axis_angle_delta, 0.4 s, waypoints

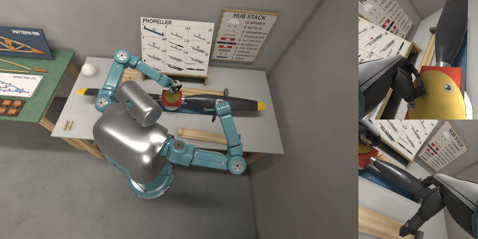R 450 -289 293, 0 0 -100, 97 26 0, 96, tips 15 -22 118, 21 115 118, 4 117 120. L 517 52 169, 0 1 -100, -98 20 0, 2, tips 17 -34 107, 19 -59 108, 7 -43 64. Base. Camera -155 -367 1199, 42 23 -88, 55 -84 4

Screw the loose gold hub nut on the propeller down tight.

right position: 0.0 0.0 0.0; rotation: -0.11 -0.99 -0.07 0.3; thumb: 0.0 0.0 0.0; middle: 0.0 0.0 -0.1
left position: 0.1 -0.2 0.0; rotation: 0.00 0.00 -1.00 39.2; gripper: 0.0; thumb: 0.1 -0.9 -0.4; index: 0.2 0.9 -0.5; middle: 0.0 0.0 -0.1
base: 0.0 0.0 0.0
